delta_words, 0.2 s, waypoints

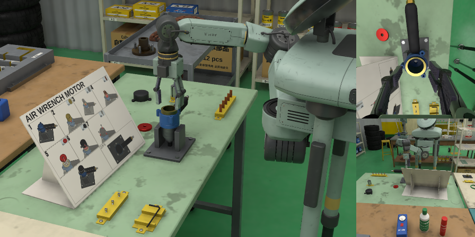R -41 727 1583, 0 100 0, 90 0 -44, 63. Base. Camera 905, -1 45 89, 100 1 0

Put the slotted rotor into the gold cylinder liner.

R up 20 tipaway 0
